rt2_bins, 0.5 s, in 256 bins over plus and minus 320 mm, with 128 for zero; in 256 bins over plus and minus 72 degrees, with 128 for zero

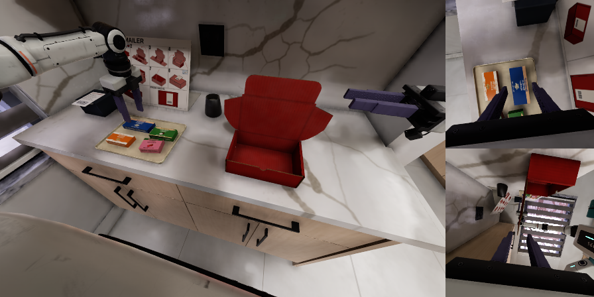R 564 -199 1156, -1 100 0, -100 -1 0, 39. L 538 511 995, -1 20 -98, 100 1 0, 68. Base. Head 16 48. Camera 146 21 1347, 65 19 -74, 28 -96 0

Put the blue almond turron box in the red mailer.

0 128 128 128 128 128 128 178 128 128 108 128 128 128 120 128 128 128 128 128
